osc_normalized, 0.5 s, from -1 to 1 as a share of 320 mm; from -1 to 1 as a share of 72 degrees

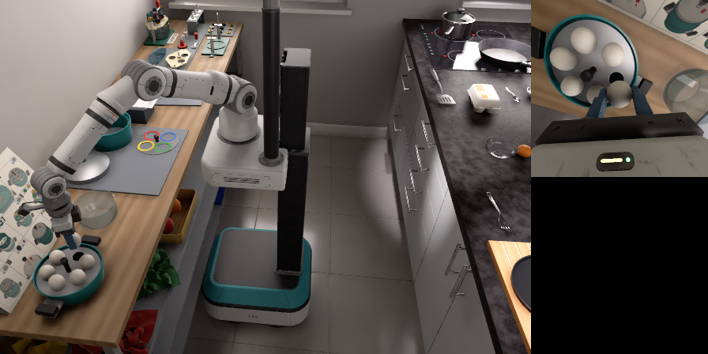R 474 549 121, 2 0 -100, 43 -90 1, 42. Base. Camera -191 1341 1106, 9 -75 -66, -99 -11 -1

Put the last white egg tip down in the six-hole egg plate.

[-0.004, 0.018, -0.009, 0.000, 0.000, 0.000, 0.30, 0.000, 0.000, 0.000]
